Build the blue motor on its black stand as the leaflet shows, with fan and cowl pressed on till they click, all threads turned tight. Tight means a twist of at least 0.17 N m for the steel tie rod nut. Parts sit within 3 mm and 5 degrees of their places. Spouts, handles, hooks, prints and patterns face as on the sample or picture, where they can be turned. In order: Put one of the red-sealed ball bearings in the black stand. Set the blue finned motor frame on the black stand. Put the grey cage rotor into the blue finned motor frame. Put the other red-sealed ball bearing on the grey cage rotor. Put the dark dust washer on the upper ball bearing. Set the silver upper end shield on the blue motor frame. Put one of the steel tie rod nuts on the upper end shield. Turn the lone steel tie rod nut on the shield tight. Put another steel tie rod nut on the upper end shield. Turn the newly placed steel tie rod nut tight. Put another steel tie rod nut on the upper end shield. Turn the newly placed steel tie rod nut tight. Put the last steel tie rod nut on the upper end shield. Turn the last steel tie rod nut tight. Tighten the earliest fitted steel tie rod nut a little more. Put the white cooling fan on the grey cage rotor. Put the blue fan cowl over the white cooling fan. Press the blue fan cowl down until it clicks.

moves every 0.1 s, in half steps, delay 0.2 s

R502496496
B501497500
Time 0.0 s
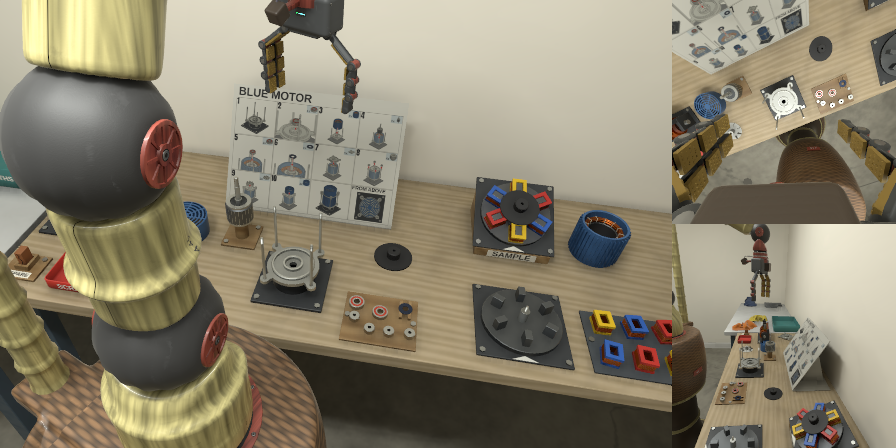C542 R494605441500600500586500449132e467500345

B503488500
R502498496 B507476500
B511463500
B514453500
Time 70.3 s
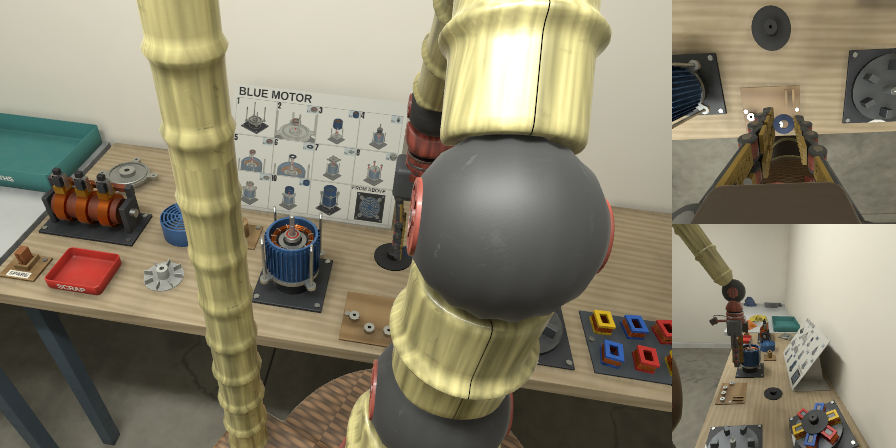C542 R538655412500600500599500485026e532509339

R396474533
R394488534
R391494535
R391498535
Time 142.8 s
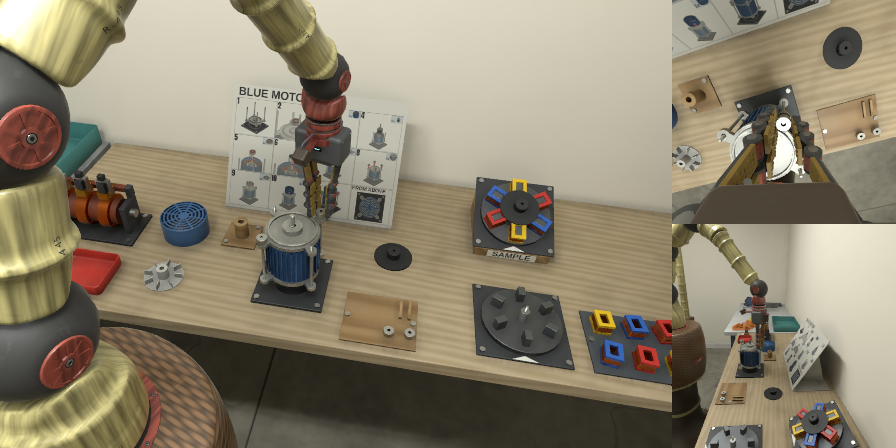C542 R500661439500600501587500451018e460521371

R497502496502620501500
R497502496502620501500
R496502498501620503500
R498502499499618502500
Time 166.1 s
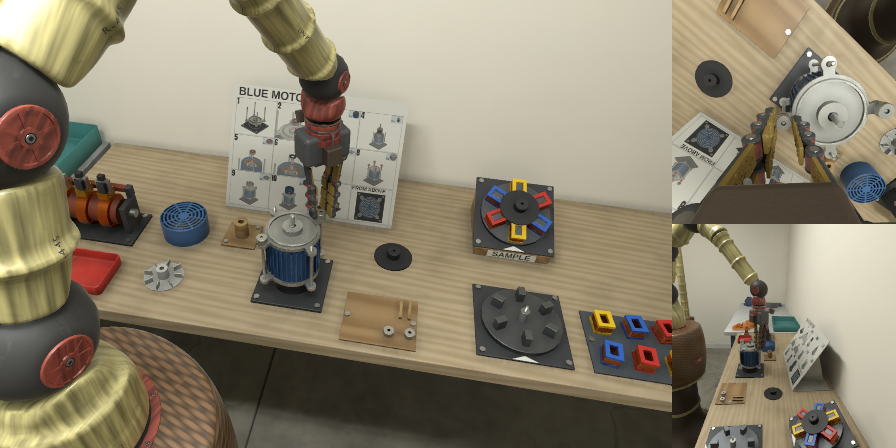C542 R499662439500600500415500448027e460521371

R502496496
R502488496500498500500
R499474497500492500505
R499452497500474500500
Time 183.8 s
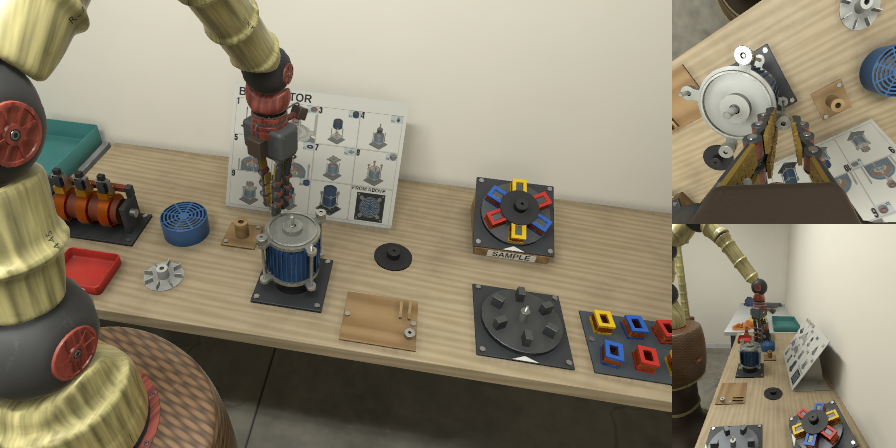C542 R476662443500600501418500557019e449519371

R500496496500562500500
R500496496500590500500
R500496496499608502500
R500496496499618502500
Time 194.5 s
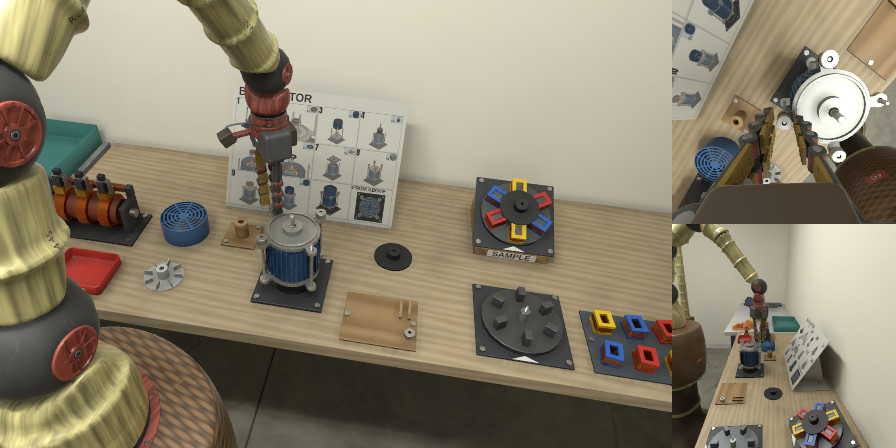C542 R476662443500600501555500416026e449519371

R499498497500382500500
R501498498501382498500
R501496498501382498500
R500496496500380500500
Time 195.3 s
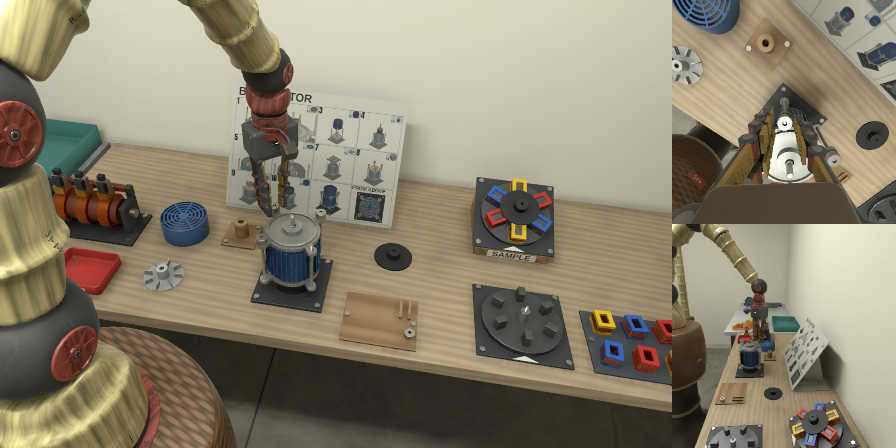C542 R476662443500600500571500571025e449519371

R499496497500382500500
R500496496500382500500
R502498496500382500500
R501498498501384498500
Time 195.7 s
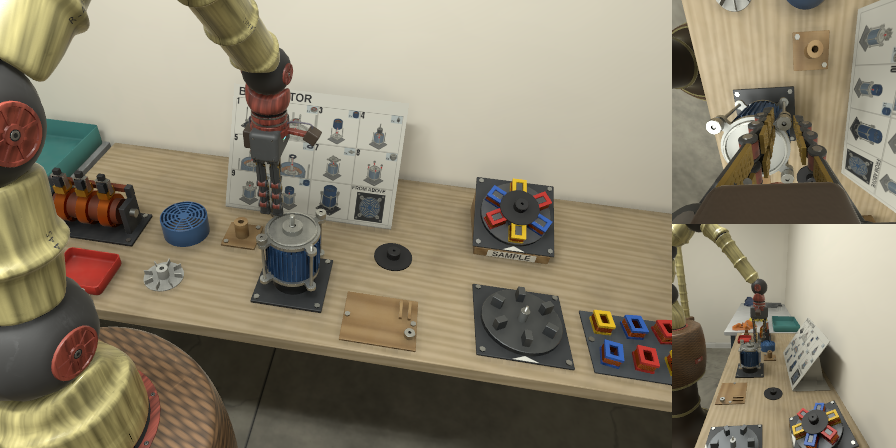C542 R476662443500600500496500600025e449519371

R501496498500396500500
R499496497500414500500
R502496496500450500500
R500498496500480500500
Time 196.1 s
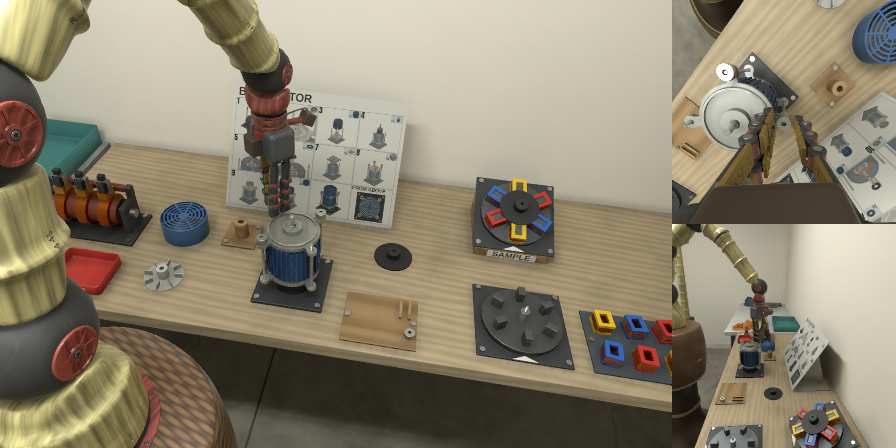C542 R476662443500600500428500569026e449519372

hold
hold
R501496498502502501482
hold
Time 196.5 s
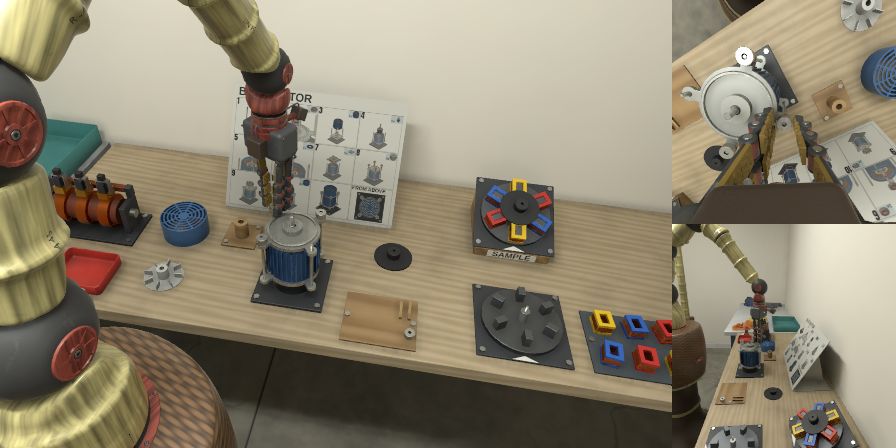C542 R476662443500600500418500557026e449519372

hold
hold
hold
hold
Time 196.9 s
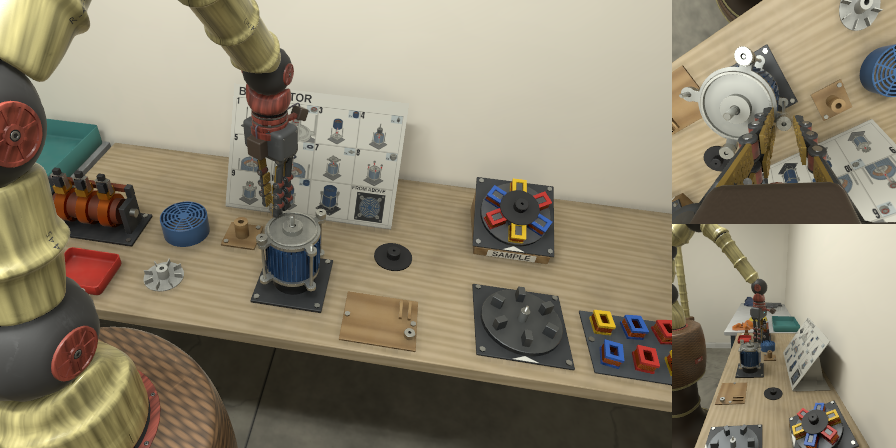C542 R476662443500600500418500558024e449519371

hold
hold
hold
hold
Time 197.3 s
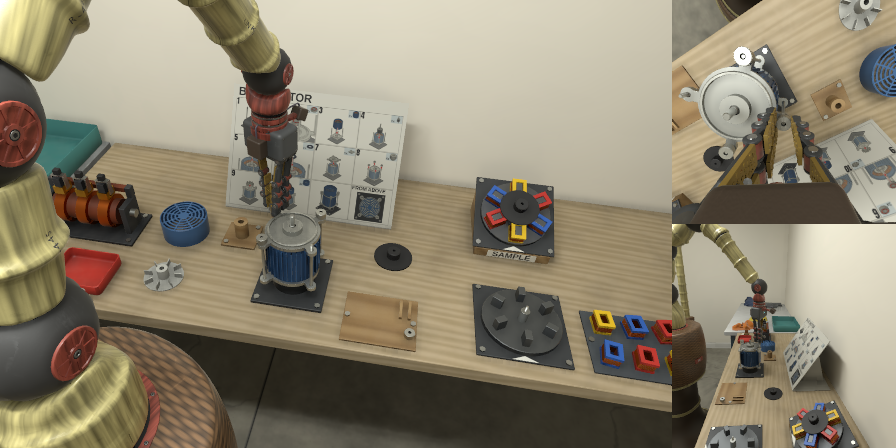C542 R476662443500600500418499558018e449519371

R502496496500504500500
R502496496500528500500
R502496496500558500500
R502496496500586500500
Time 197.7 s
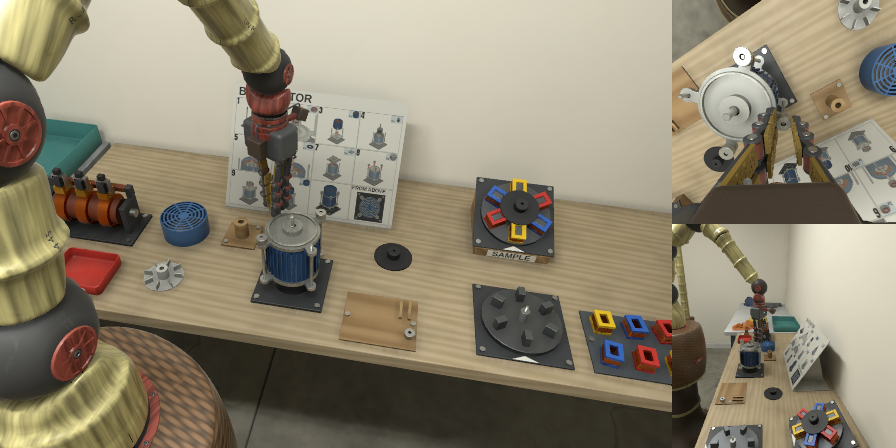C542 R476662443499600500422499563018e449519371

R502496496500602500500
R500496496500610500500
R500496496500612500500
R500496496500614500500
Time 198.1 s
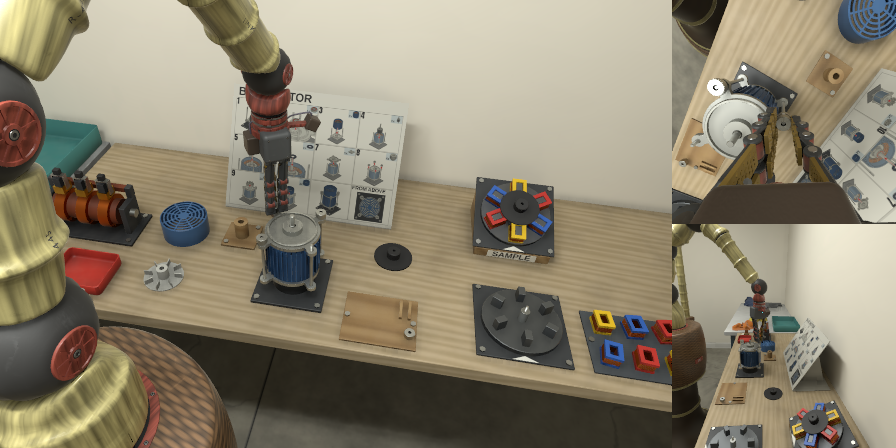C542 R476662443500600501478499597018e449519371

R500496496499614502500
R500496496499612502500
R500496496500612500500
R500496496500612500500
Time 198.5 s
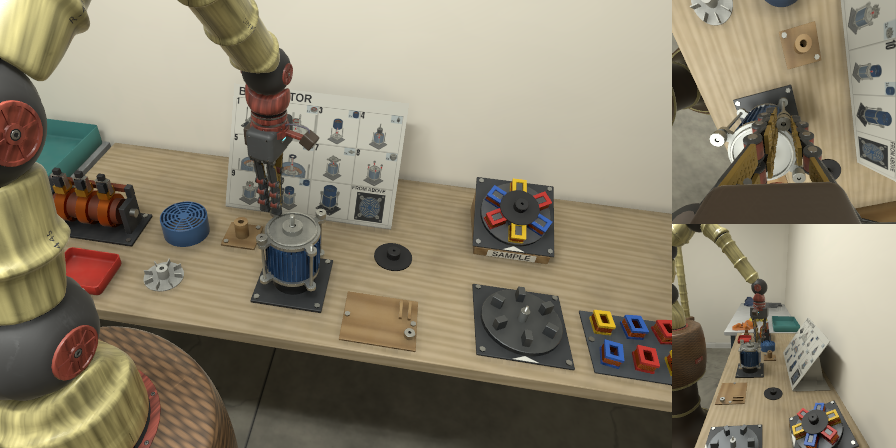C542 R476662443500600500553500585018e449519371

R500496496499612502500
R500496496499612502500
R500496496502612501500
R499496497502612501500
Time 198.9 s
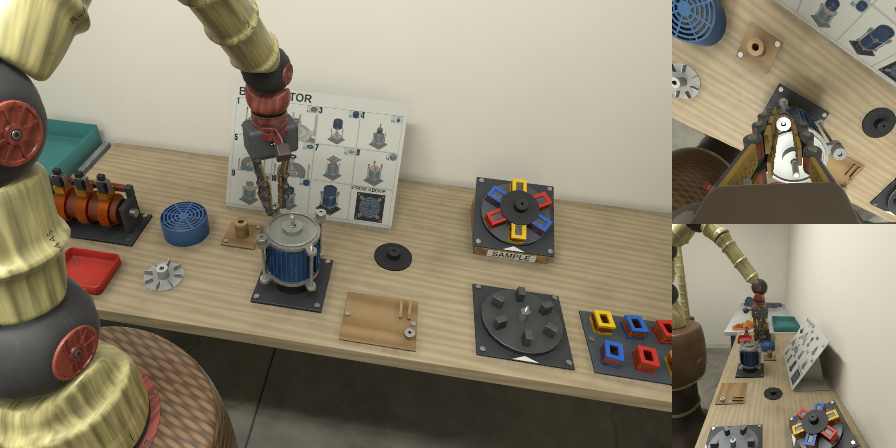C542 R476662443500600500597500522018e449519371

R499496497501612503500
R499496497499610502500
R499496497501610503500
R499496497502612501500
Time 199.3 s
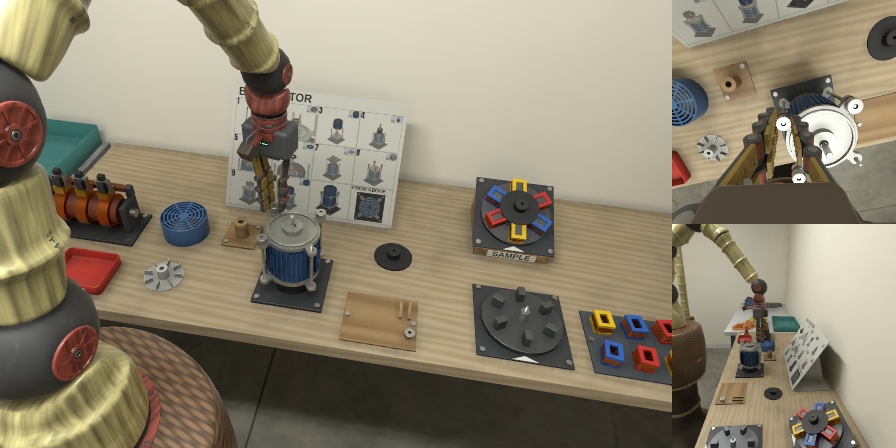C542 R476662443501600500585500447018e449519372

R499496497502612501500
R499496497502612501500
R499496497502608501500
R499496497502596501500
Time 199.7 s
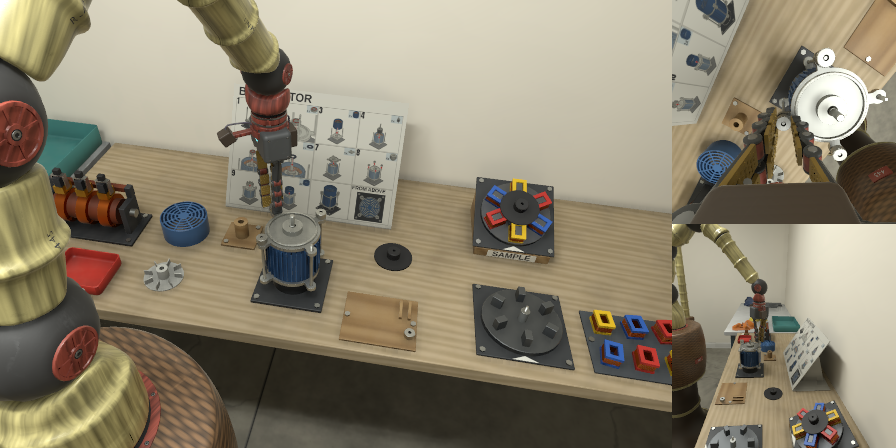C542 R476662443501600500523500403018e449519372

R499496497502582501500
R499496497502568501500
R499496497502556501500
R501496498502550501500
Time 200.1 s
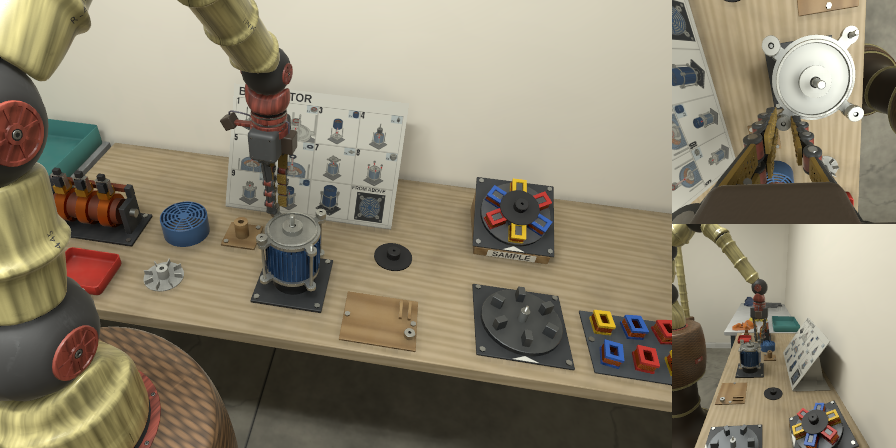C542 R476662443500600499464500407018e449519372

R501496498502550501500
R501496498502550501500
R501496498502546501500
R501496498502530501500
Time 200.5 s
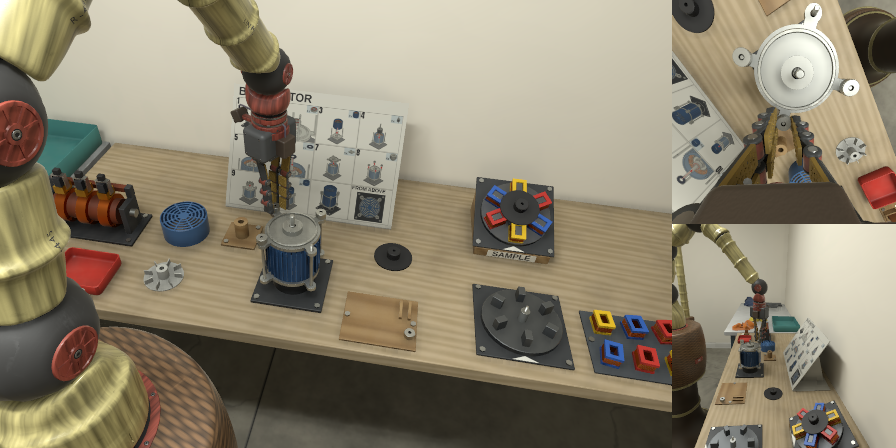C542 R476662443500600500434500425018e449519372

hold
R501496498500504500500
hold
hold
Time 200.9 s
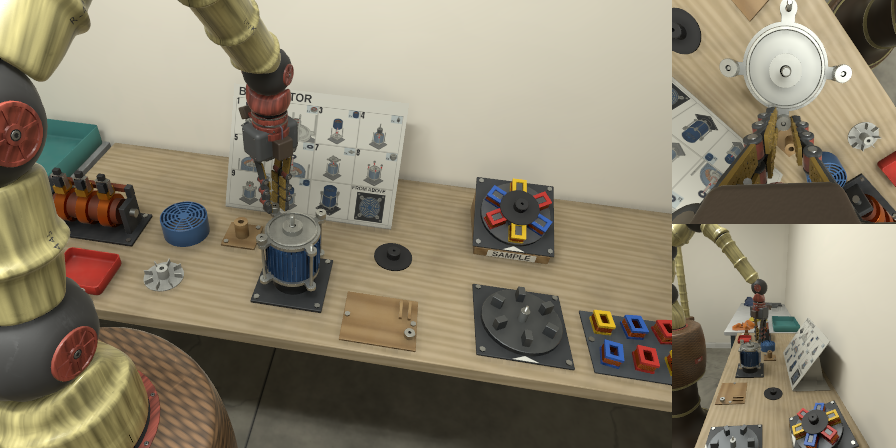C542 R476662443500600500425500434018e449519372

R501496498500514500500
R501496498500526500500
R501496498501522498500
hold
R501496498502504501500
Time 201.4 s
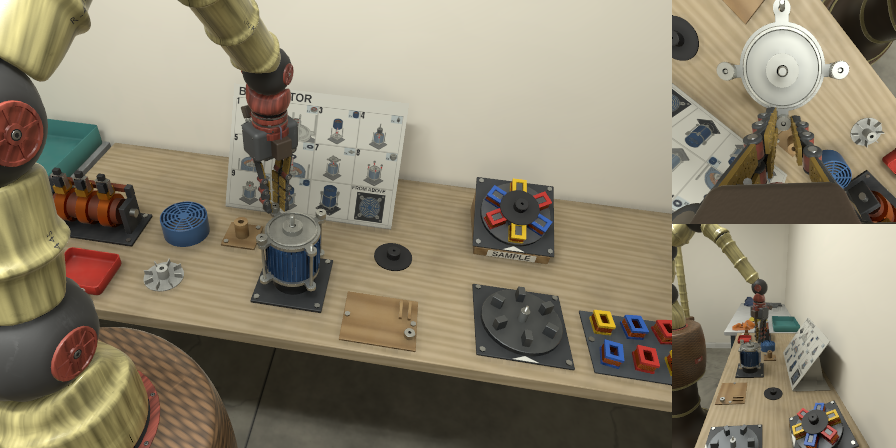C542 R476662443500600500419500442018e449519372

hold
hold
R501496498500502500510
R501496498500502500509
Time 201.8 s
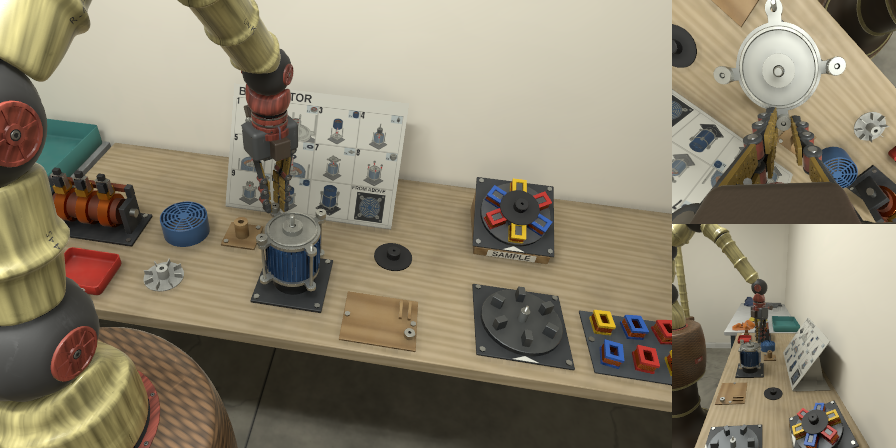C542 R476662443500600500417500444018e449519372

hold
hold
hold
R500498496500500500500
R500496496
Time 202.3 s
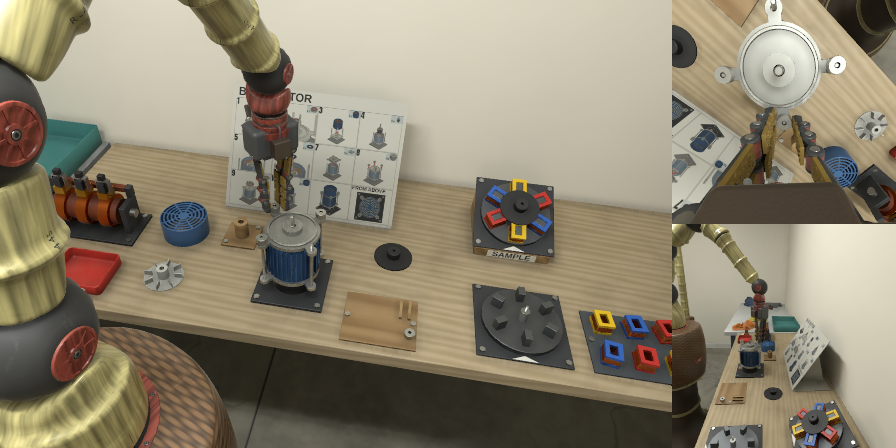C542 R476662443500600500417500444027e449519372

R500486496500498500500
R500474496500494500505
R500454496500484500500
R504438493500474500500
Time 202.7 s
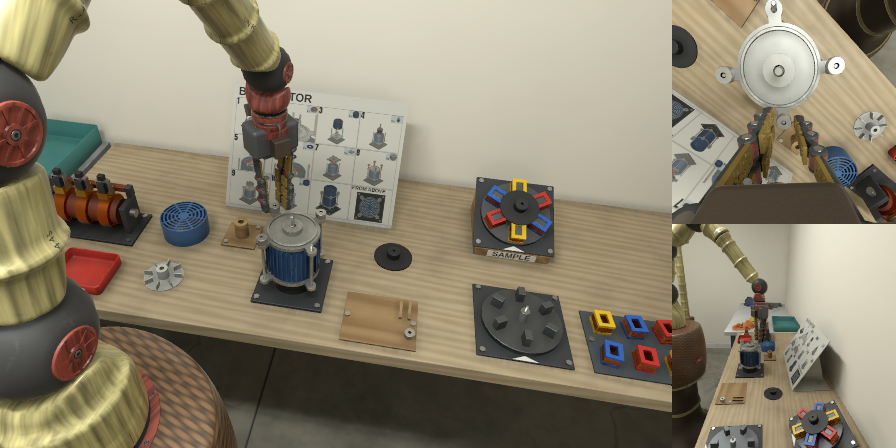C542 R476660443500600500418500443027e449518371

R524426481500458500500
R547428464500444500500
R570450449500436500500
R585478439500436500500
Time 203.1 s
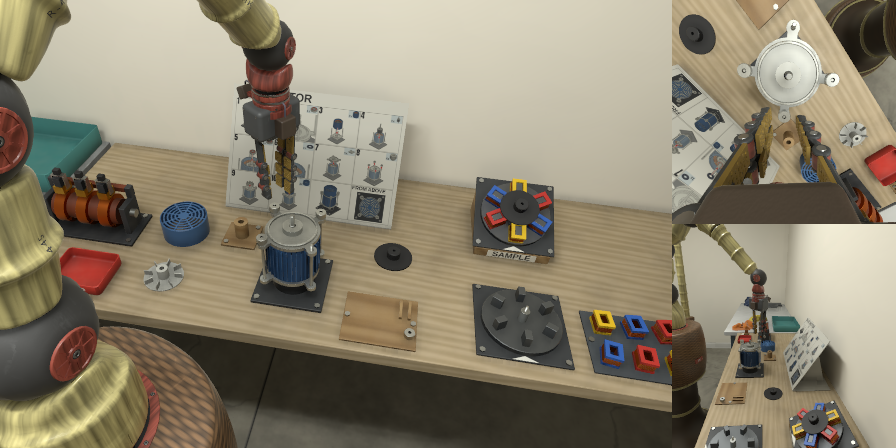C542 R480647440500600500437500422032e448513362

R591498431498436499500
R593500432498436499500
R590498433498434499500
R590498433499434497500
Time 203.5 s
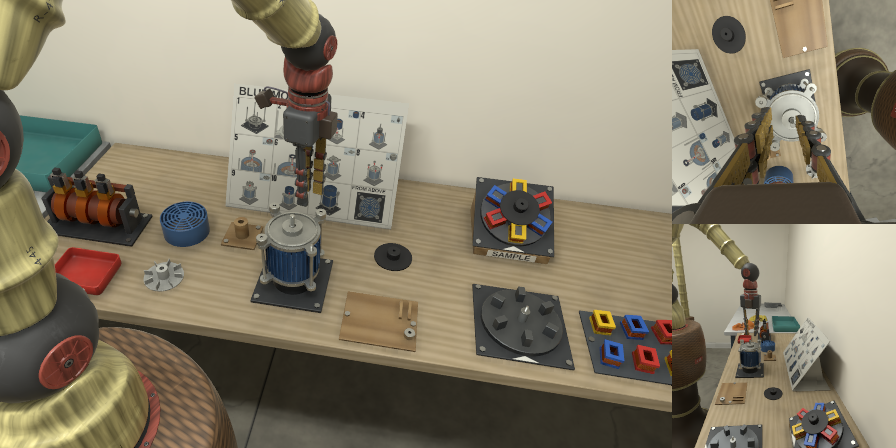C542 R498644427499600501477501403032e453511356

R591498431499434497500
R591500431499436497500
R591502431498436499500
R592508434499434497500
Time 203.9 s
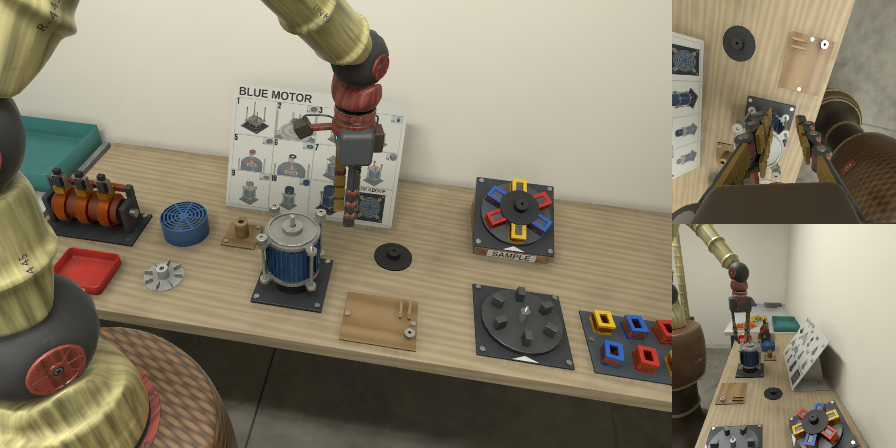C542 R516644414499600501523501403032e459512352

R589522436499434497500
R583538438499434497500
R572560446499434497500
R558578456499434497500
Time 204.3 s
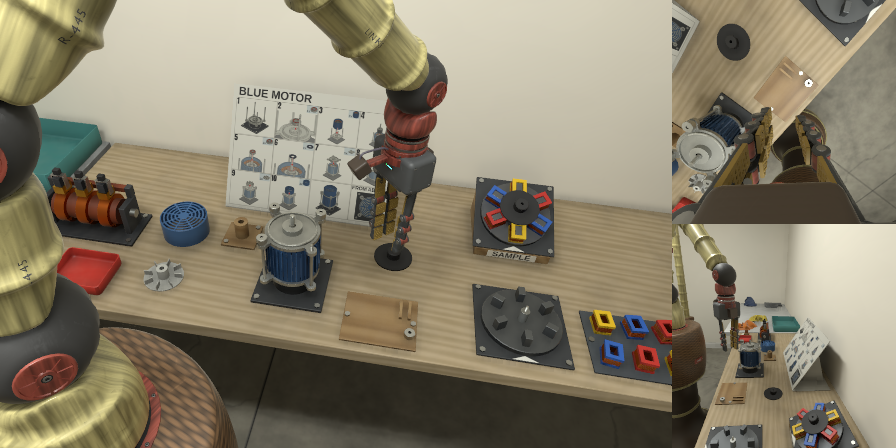C542 R534649401499600501564501423032e469515350

R541594470499436497500
R526602480499436497500
R510600490499440497500
R502592496499448497500
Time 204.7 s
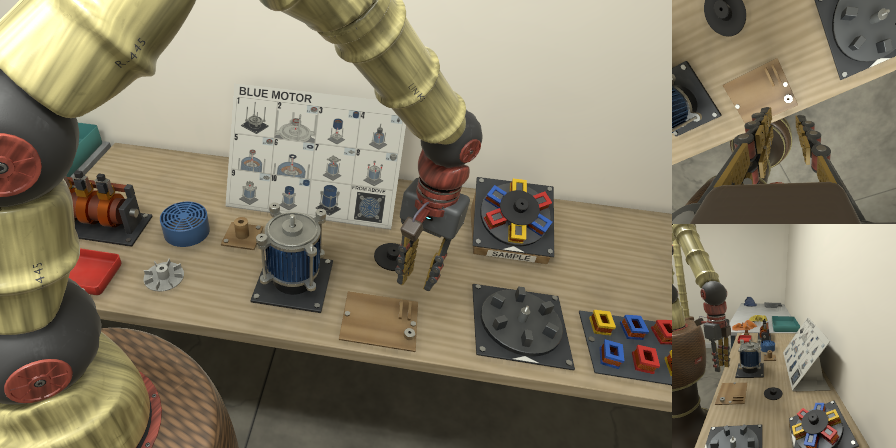C542 R544667394499600501591501459032e482524353

R497574501499464497500
R497558501501478498500
R496538500501490498500
R496522498
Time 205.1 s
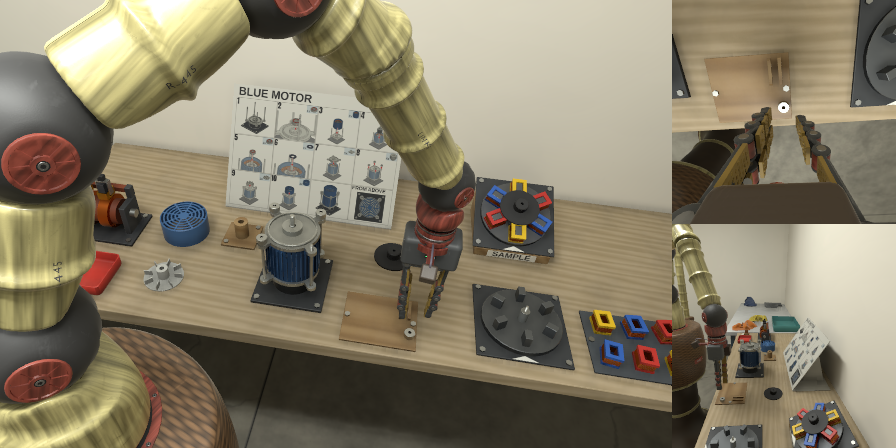C542 R545683394499600500599501485032e489532357

R497506501
hold
hold
R498496499
